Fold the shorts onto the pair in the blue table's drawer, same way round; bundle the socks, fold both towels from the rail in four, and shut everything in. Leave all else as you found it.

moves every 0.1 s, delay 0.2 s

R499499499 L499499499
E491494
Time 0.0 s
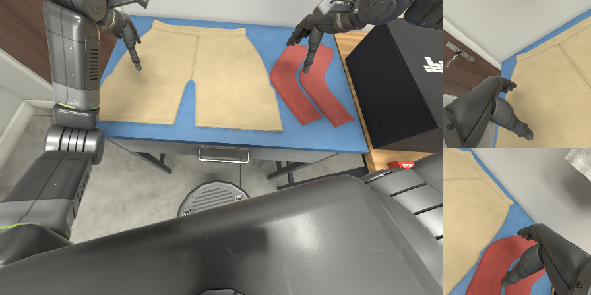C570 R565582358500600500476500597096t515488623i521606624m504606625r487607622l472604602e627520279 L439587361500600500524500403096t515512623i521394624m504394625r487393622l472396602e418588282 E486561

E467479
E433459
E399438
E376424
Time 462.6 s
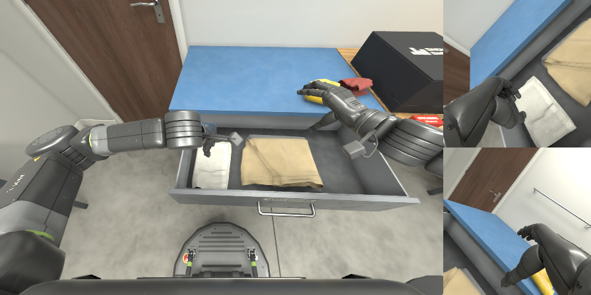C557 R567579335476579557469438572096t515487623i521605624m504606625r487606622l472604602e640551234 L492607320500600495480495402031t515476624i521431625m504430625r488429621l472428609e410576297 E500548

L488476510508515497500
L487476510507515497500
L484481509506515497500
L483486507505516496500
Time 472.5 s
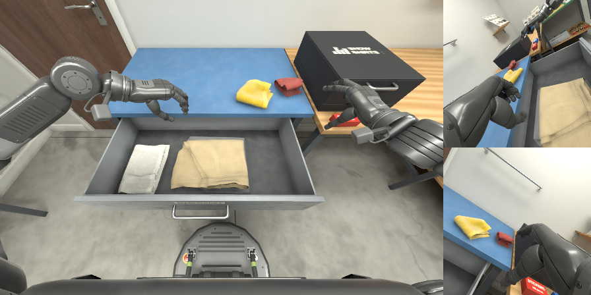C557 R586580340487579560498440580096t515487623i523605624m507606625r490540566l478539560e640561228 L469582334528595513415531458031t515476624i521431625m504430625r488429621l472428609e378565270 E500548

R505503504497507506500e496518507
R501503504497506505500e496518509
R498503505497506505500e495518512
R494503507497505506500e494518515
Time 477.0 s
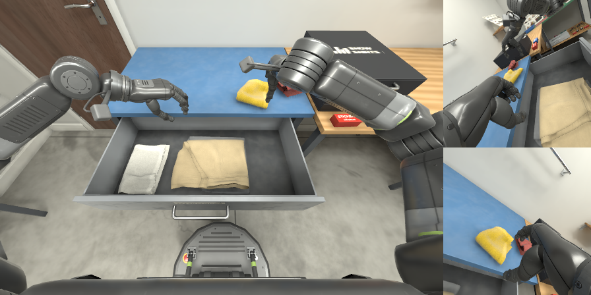C557 R541576361504595531517469593075t515501624i524590625m507592625r490540566l479539560e606561294 L469582334528595513415531458031t515476624i521431625m504430625r488429621l472428609e378565270 E500548

R489521523493513501500t500503500i500499500m500498500r500501500
R494512514496508501500t500505500i500498500m500497500
R499504504499503500500t500499500i500501500m500500501r500500501
Rt500499500m500501500
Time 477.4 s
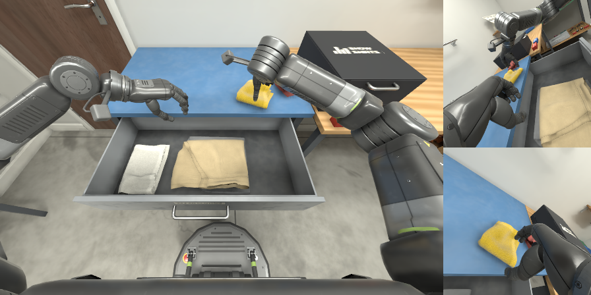C557 R536587371507598518537481591067t515506624i524587625m506588625r490540566l478539559e591563302 L469582334528595513415531458031t515476624i521431625m504430625r488429621l472428609e378565270 E500548

R501498498m500501500
R500500499500500501500t500502500i500498500m500498500
R498508501497501502500t500505500m500497500r500500499
R497516503495502502500t500502500m500498500
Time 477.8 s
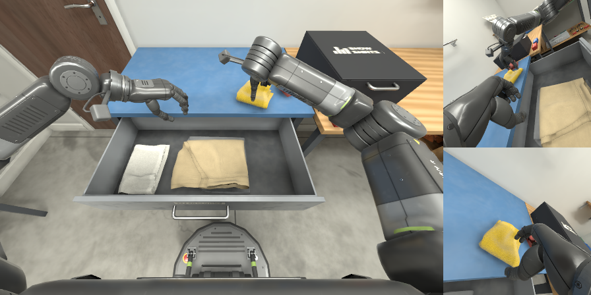C557 R536588372508598516540482590067t515506624i524588625m506588625r490540566l479539560e589563303 L469582334528595513415531458031t515476624i521431625m504430625r488429621l472428609e378565270 E500548

R496519503494502503500t500505500i500497500m500498500
R496519502494502503500t500499500i500499500m500499500
R498515501
R500512500
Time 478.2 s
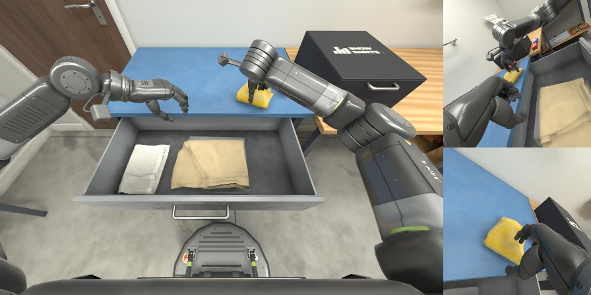C557 R534594373505599510542489590061t515509624i524585625m506586625r490540566l479539559e587566303 L469582334528595513415531458031t515476624i521431625m504430625r488429621l472428609e378565270 E500548

R501511499
R501510499
R501509499
R501509499
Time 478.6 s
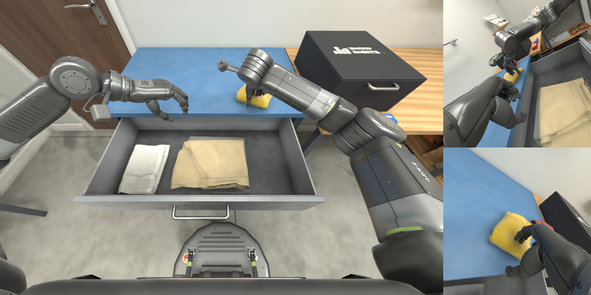C557 R533600374503600507543492590062t515508624i524585625m506585625r490540566l479539559e586569303 L469582334528595513415531458031t515476624i521431625m504430625r488429621l472428609e378565270 E500548

R501506499
Rm500501500
Ri500501500
hold
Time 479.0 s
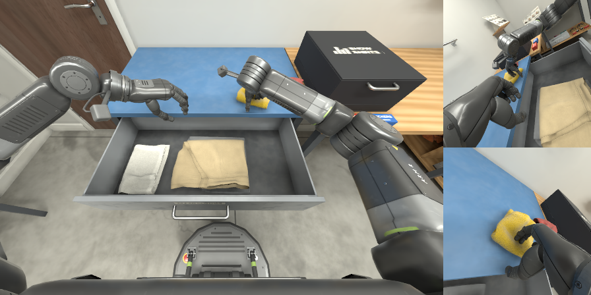C557 R533604374504600507543492590062t515508624i524585625m506585625r490540566l479539559e586571303 L469582334528595513415531458031t515476624i521431625m504430625r488429621l472428609e378565270 E500548

R501501498
R502501493
R503501487501500500500e508500497
R504501484502500499500
R503501484502500499500t500502500i500497500m500497500
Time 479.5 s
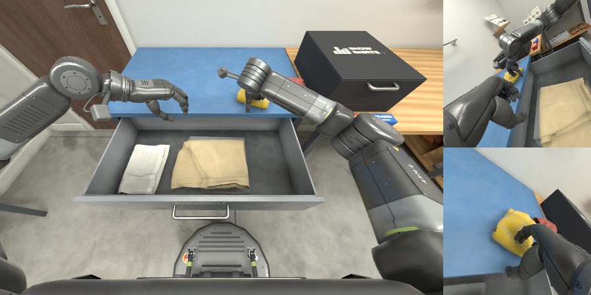C557 R534604372504600508543491590063t515508624i524586625m507587625r490540566l479539559e586571302 L469582334528595513415531458031t515476624i521431625m504430625r488429621l472428609e378565270 E500548

R503503486506501497500t500503500i500498500m500498500
R502505488510501495500t500509500i499496500m500496500r500500499l500500499
R502506488512500493500t500501500i500499500m500499500r500500501l501500500
R502505488513500493500t500506500i500495500m500496500r500500499l500500499
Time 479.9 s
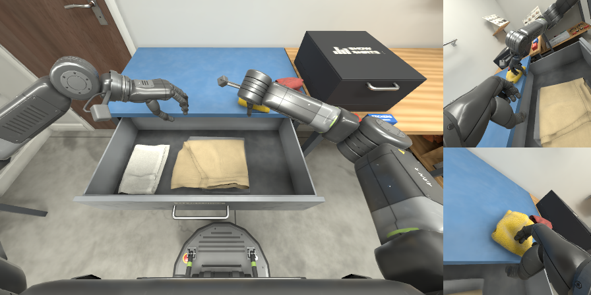C557 R535605367507598516543483589060t515510624i524585625m507586625r490540566l479539559e590572301 L469582334528595513415531458031t515476624i521431625m504430625r488429621l472428609e378565270 E500548

R502505489513500494500t500497500i500498500m500497500r500500501l500500501
R502506489513500494500t500501500i500497500
R503505489513500493500t500501500i500495500m500495500
R503505490513500493500e501504498
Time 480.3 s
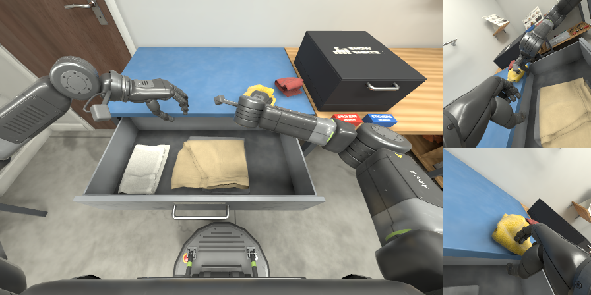C557 R536607363516593534540462583055t515514624i524583625m507584625r490540566l478539559e592576299 L469582334528595513415531458031t515476624i521431625m504430625r488429621l472428609e378565270 E500548

R503505490513500494500m500495500
R503504490514500494500t500504500i499498500m499498500r500500499l501500499
R503505491513500493500t500501500i499498500m499498500r500500499l501500500
R503504492512500494500t500504500i499497500m500497500l500500499
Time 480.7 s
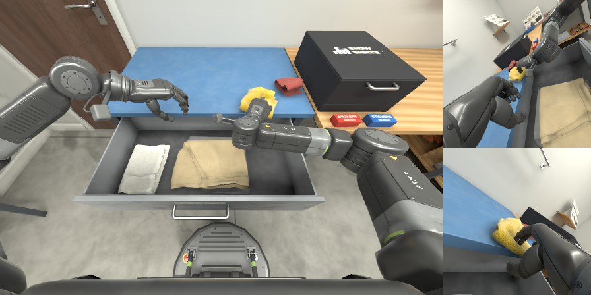C557 R537608360525582552536443574050t515515624i524580625m507580625r490540566l478539560e593578298 L469582334528595513415531458031t515476624i521431625m504430625r488429621l472428609e378565270 E500548

R503503494508500496500t500509499i500494500m500494499r500500498l500500498
Rt500498500i500498500m500498500r500500501l500500501
Rm500499500r500500501l500500501
hold
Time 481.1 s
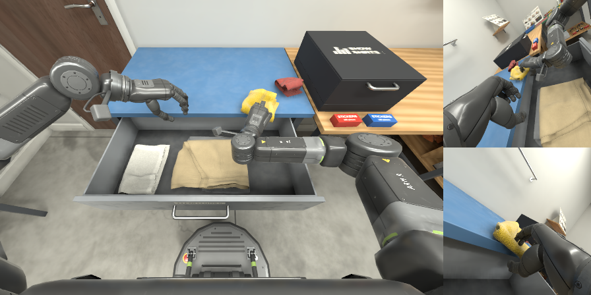C557 R538609358530572563531430565041t515522624i524578626m506578625r490540565l479539558e592581297 L469582334528595513415531458031t515476624i521431625m504430625r488429621l472428609e378565270 E500548

Rm500499500
hold
Ri500498500
Rt500502500i500497500m500497500
R501499500t500508500i500492500m500492500
R502498501501500500500t500512500i500488500m500488500
R502498501502500499500t500504499i499497499m500497499
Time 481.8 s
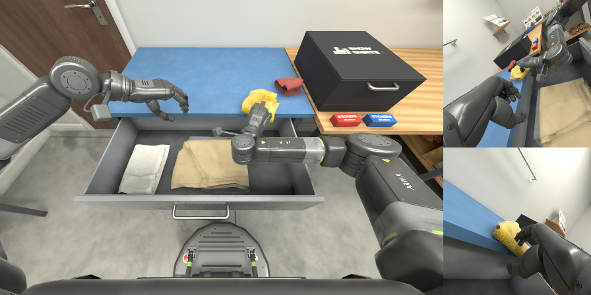C557 R538609358530571563531430565047t515516624i524578626m506578625r490540566l478539560e592581297 L469582334528595513415531458031t515476624i521431625m504430625r488429621l472428609e378565270 E500548

R502498501t500499500i500497500m500498500
R502499501501500499500t500503500i500494500m500494500
R502498501t500505499i500496499m500496499r500500499
R502498501502500500500t499500500i500497499m500498499r500501500
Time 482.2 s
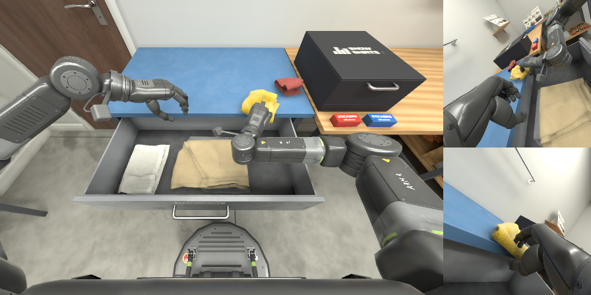C557 R538609359531570564530428563034t515523624i524573625m506572625r490540566l478539560e592581297 L469582334528595513415531458031t515476624i521431625m504430625r488429621l472428609e378565270 E500548

R502498501t500503501i500494500m500494500r500500501
R502498501501500499500i500496500m500496500
R502497501t500504500i499495500m500495500
R502498501t500506500i499494500m500494500
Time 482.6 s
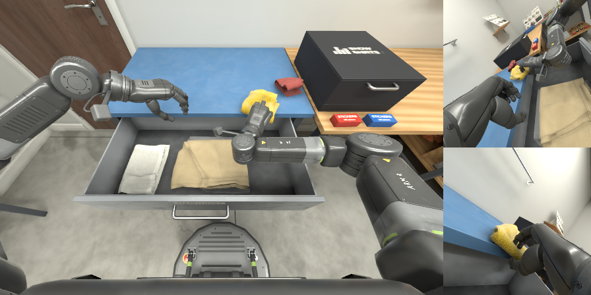C557 R539608360531568566530427561027t515526624i524568625m507568625r490540566l478539560e593580296 L469582334528595513415531458031t515476624i521431625m504430625r488429621l472428609e378565270 E500548

R502497501t500507499r500500499e500496502
R502497501i500494500m500494500e500496502
R502498501t500506499i500493499m500493499e500498501
R502498501t500505500i500492499m500493499
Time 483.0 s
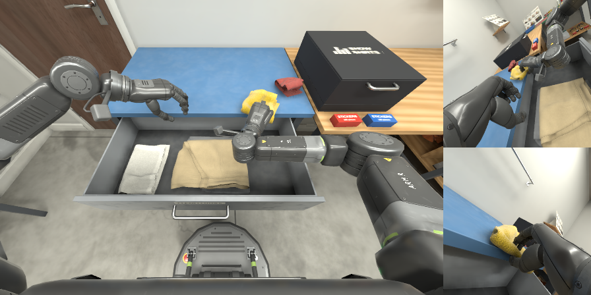C557 R539607360532568566529426561016t515531625i524563626m507562626r490540567l478539560e593579297 L469582334528595513415531458031t515476624i521431625m504430625r488429621l472428609e378565270 E500548

R502498501t500505500i500492499m499493499
R502498501t500501499i499497499m499492499
R502498501t501508498i498494498m499494498
Rt502516495i498491497m499492496r500501498l501500498
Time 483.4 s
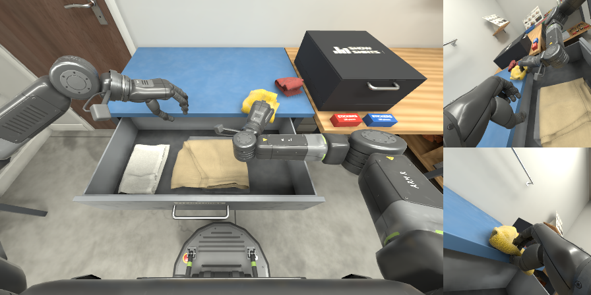C557 R539606361532568566529426561011t515533625i525559627m507559627r490540566l478539560e593578297 L469582334528595513415531458031t515476624i521431625m504430625r488429621l472428609e378565270 E500548

R501499500t502523493i498488496m499490494r500500497
Rr500500497l501500497
Rt503520493r500500497
Rr500500497l501500498
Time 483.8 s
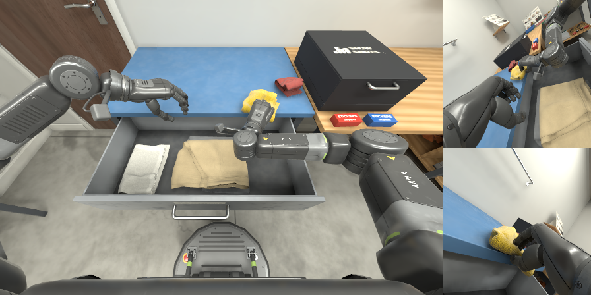C557 R540605361532568566529426561009t514534625i524558626m506557627r490541565l479539559e593578297 L469582334528595513415531458031t515476624i521431625m504430625r488429621l472428609e378565270 E500548

Rr500500497l500500498
R501499498r500500497l500500498
R502492492498499501500l500500498
R504484485496497502500r500501497l500501498
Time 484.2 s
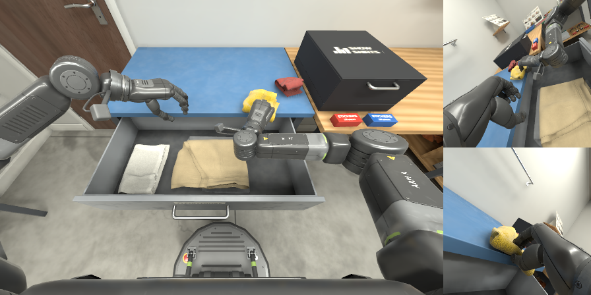C557 R540605361532568566529426561007t514536624i525558626m506558627r490540561l479539555e593578297 L469582334528595513415531458031t515476624i521431625m504430625r488429621l472428609e378565270 E500548

R505479482495495503500l500501498
R505478481494495503500e517486495
R506476483492494503500r499501499l500501499e519482494
R508476486489493504500l500501499
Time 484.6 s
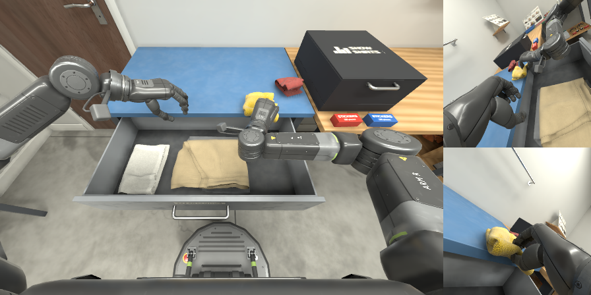C557 R541600356528572564528430566007t513536624i525557626m506558627r491541557l479540553e598576295 L469582334528595513415531458031t515476624i521431625m504430625r488429621l472428609e378565270 E500548

R509476488487493504500r499501499
R509477488487493504500r500502499l500501499
R508477487488492504500
R509478487488492504500
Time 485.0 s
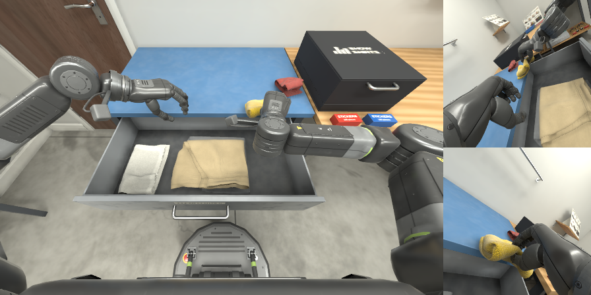C557 R543591350518582554524443578007t514536624i525557626m506558626r490542556l478541551e607568292 L469582334528595513415531458031t515476624i521431625m504430625r488429621l472428609e378565270 E500548

R509488490488492503500
R509500494489491502500
R509507497490491501500e517493484
R509508498490491501500
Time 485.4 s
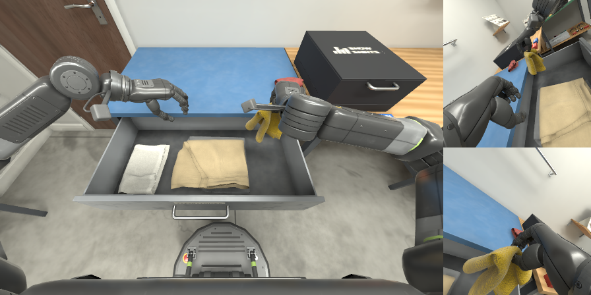C557 R546584345508591540517459590007t514536624i525557626m506557626r490543556l478542551e615562287 L469582334528595513415531458031t515476624i521431625m504430625r488429621l472428609e378565270 E500548

R509509497490491501500
R508509497490491501500
R507513499493494501500
R506518501496498501500
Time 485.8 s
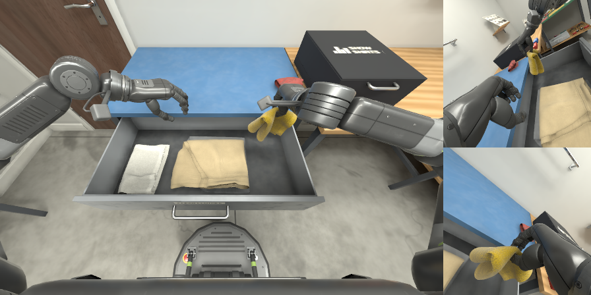C557 R549588343502596527505473596007t515535625i525557626m506557626r490543556l478542551e622560280 L469582334528595513415531458031t515476624i521431625m504430625r488429621l472428609e378565270 E500548

R505523502497499500500
R505522502498500500500
R503514501
hold
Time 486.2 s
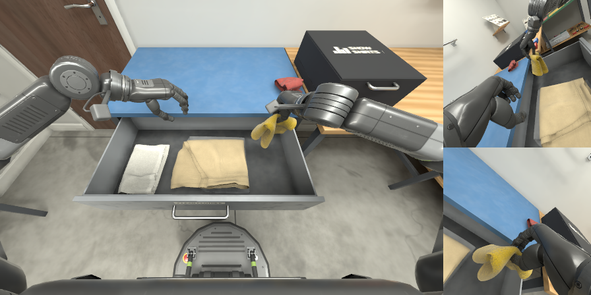C557 R552595343500598519499481598007t515535625i525557626m506557626r490543556l478542551e624562276 L469582334528595513415531458031t515476624i521431625m504430625r488429621l472428609e378565270 E500548

R500499499500500500500
hold
hold
hold
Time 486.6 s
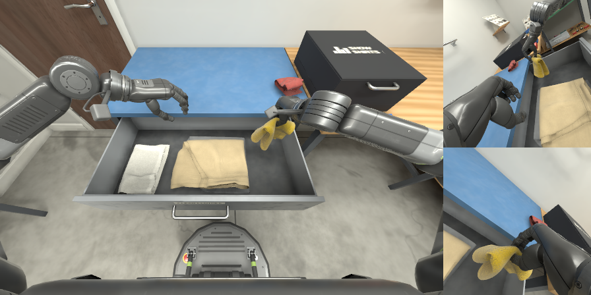C557 R553599344500598518500482598007t515535625i525557626m506556626r490543556l478542551e624563276 L469582334528595513415531458031t515476624i521431625m504430625r488429621l472428609e378565270 E500548

hold
hold
hold
hold
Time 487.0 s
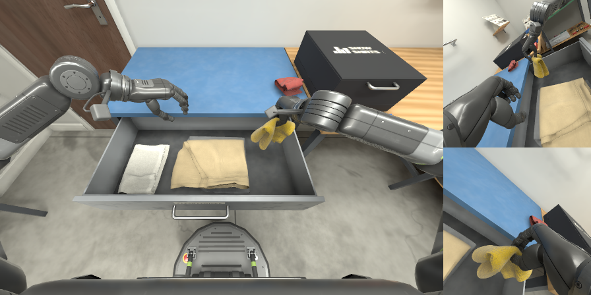C557 R553599344500598518500482598007t515535625i525557626m506556626r490543556l478542551e624563275 L469582334528595513415531458031t515476624i521431625m504430625r488429621l472428609e378565270 E500548

hold
hold
hold
hold
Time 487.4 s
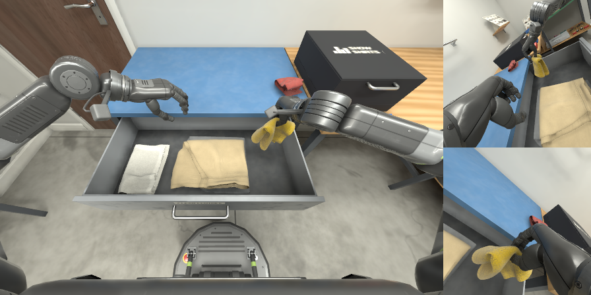C557 R553599344500598518500482598007t515535625i525557626m506556626r490543556l478542551e624563276 L469582334528595513415531458031t515476624i521431625m504430625r488429621l472428609e378565270 E500548

hold
hold
hold
hold
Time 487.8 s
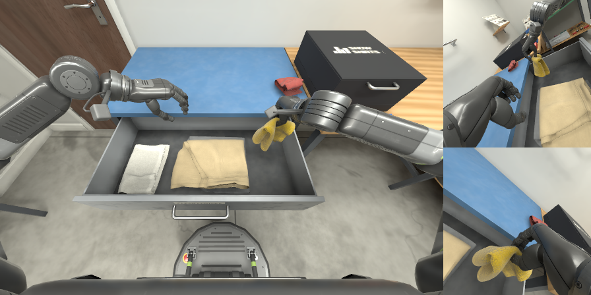C557 R553599344500598518500482598007t515535625i525557626m506556626r490543556l478542551e624563276 L469582334528595513415531458031t515476624i521431625m504430625r488429621l472428609e378565270 E500548

hold
hold
hold
hold
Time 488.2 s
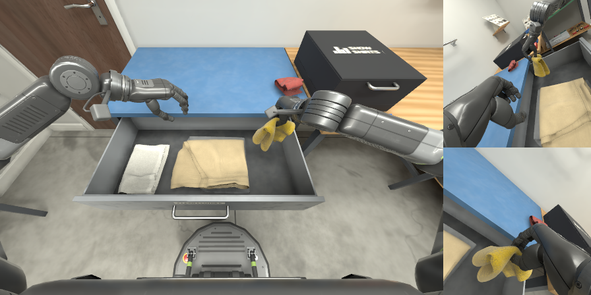C557 R553599344500598518500482598007t515535625i525557626m506556626r490543556l478542551e624563276 L469582334528595513415531458031t515476624i521431625m504430625r488429621l472428609e378565270 E500548

hold
hold
hold
hold
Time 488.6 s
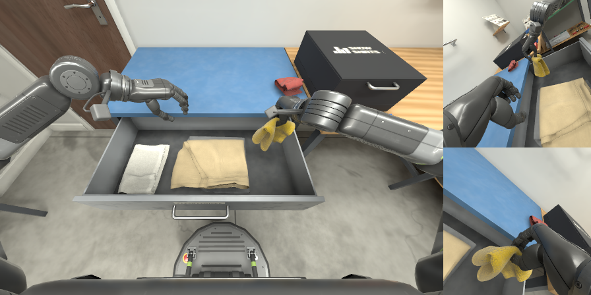C557 R553599344500598518500482598007t515535625i525557626m506556626r490543556l478542551e624563276 L469582334528595513415531458031t515476624i521431625m504430625r488429621l472428609e378565270 E500548

hold
hold
hold
hold
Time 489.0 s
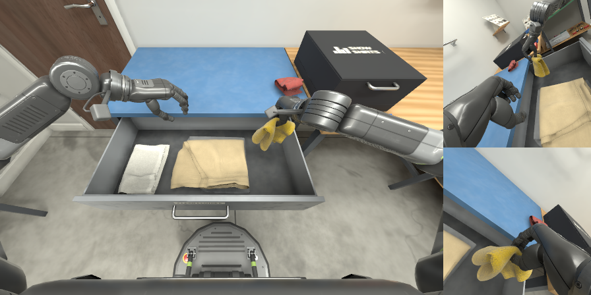C557 R553599344500598518500482598007t515535625i525557626m506556626r490543556l478542551e624563276 L469582334528595513415531458031t515476624i521431625m504430625r488429621l472428609e378565270 E500548

hold
hold
hold
hold
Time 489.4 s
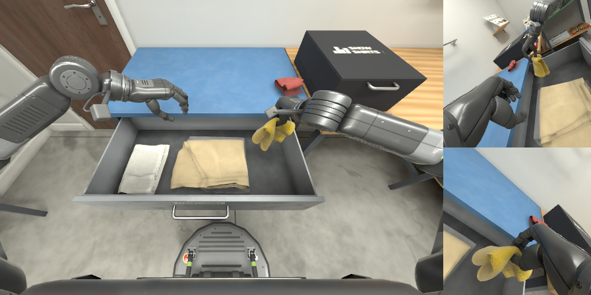C557 R553599344500598518500482598007t515535625i525557626m506556626r490543556l478542551e624563276 L469582334528595513415531458031t515476624i521431625m504430625r488429621l472428609e378565270 E500548

hold
hold
hold
hold
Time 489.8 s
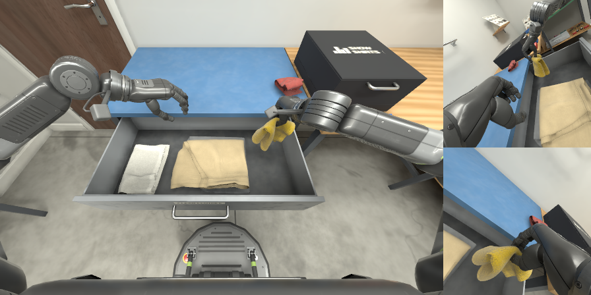C557 R553599344500598518500482598007t515535625i525557626m506556626r490543556l478542551e624563276 L469582334528595513415531458031t515476624i521431625m504430625r488429621l472428609e378565270 E500548

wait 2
R500506502505500500500
R500513504510500500500
R500518504511500500500
R500517504512500500500
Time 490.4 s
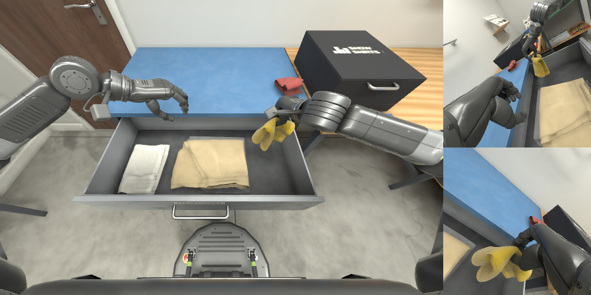C557 R553600344500598521500479598006t515535625i525557626m506557626r490543556l478542551e624564275 L469582334528595513415531458031t515476624i521431625m504430625r488429621l472428609e378565270 E500548

R500517505512500500500e501512494
R500517505512500500500
R500517505512500500500
R500517503511500500500
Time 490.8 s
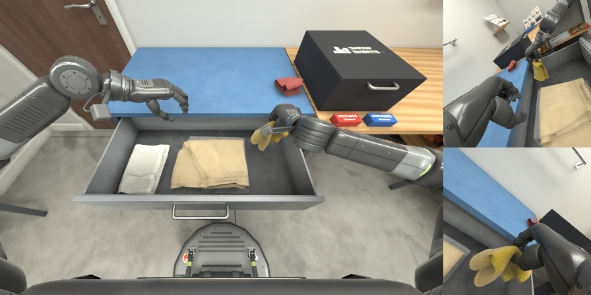C557 R553608347500593537500463593006t515535625i525557626m506557626r490543556l478542551e625570272 L469582334528595513415531458031t515476624i521431625m504430625r488429621l472428609e378565270 E500548

R500515501509500500500
R500513498506500500500
R500512496504500500500
R500511494503500500500
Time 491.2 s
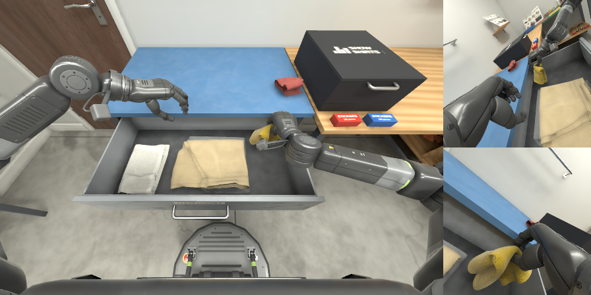C557 R553615349500586551500449586006t515536624i525557626m506557626r490543556l478542551e624576270 L469582334528595513415531458031t515476624i521431625m504430625r488429621l472428609e378565270 E500548

R500509489502500500500
R500505483
R500504480e504499493
R501504480499500500500
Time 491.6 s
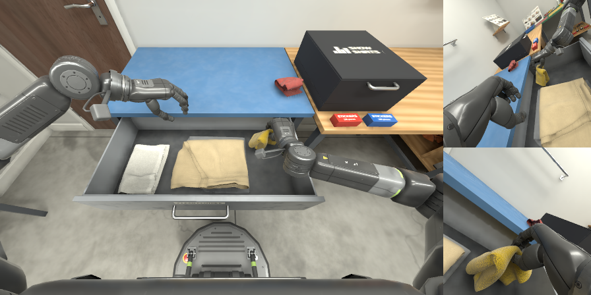C557 R553620348500584554500446584006t515536624i525557626m506557626r490543556l478542551e624580267 L469582334528595513415531458031t515476624i521431625m504430625r488429621l472428609e378565270 E500548

R500504480
R500504480499500500500
R500505481497500500500
R500506482495500500500
